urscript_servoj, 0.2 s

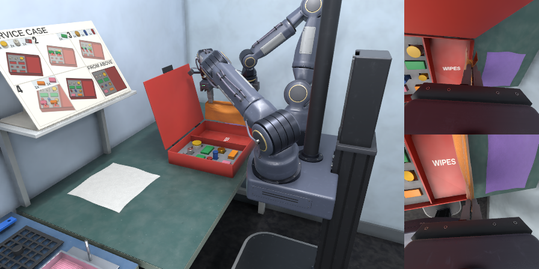R joints -4 0 2 133 -39 58 30, 288 -273 193, 0 -21 -98, 0 -98 21, 3. L joints -38 76 28 38 -34 77 57, 486 -271 191, 0 -20 -98, 1 -98 20, 3. Torso joints 485. Base. Camera -101 1014 657, 41 -81 -42, -90 -44 -3
servoj([-0.0636, -0.0032, 0.0309, 2.3205, -0.6795, 1.0061, 0.5210]) # right
rq_move(249) # right
servoj([-0.6586, 1.3340, 0.4835, 0.6674, -0.5852, 1.3388, 1.0013]) # left
rq_move(249) # left
set_torso([0.485])
set_base([0.000, 0.000, 0.0000])

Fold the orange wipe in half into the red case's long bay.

servoj([-0.0635, -0.0031, 0.0309, 2.3206, -0.6787, 1.0078, 0.5213]) # right
rq_move(244) # right
servoj([-0.6586, 1.3325, 0.4830, 0.6708, -0.5866, 1.3359, 1.0018]) # left
rq_move(251) # left
set_base([0.000, 0.000, -0.0003])
